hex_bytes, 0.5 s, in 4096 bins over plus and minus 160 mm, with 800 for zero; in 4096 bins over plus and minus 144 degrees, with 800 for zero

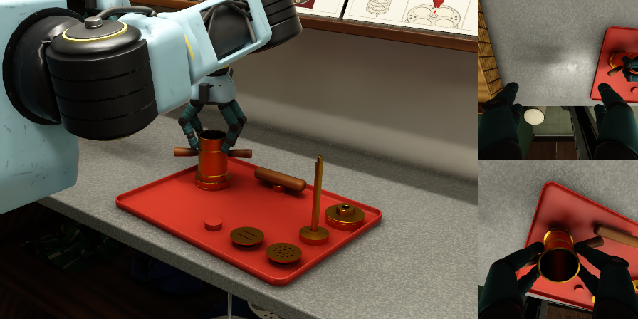R -43 409 1082, 1 100 0, 95 -1 -32, 43, tips 20 -28 130, 19 31 131, -19 32 131, -19 -30 130. L -250 268 1194, 0 100 0, 79 0 -62, 112, tips 19 66 131, 19 -66 131, -19 -66 131, -19 66 131. Camera 502, 1 38 92, 100 -2 0

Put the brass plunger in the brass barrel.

687A5C5477FE80173B7EB7F27CB8118008288018008158078007D68077FC7FF7FE800800800000800800800800800800800800800800800800
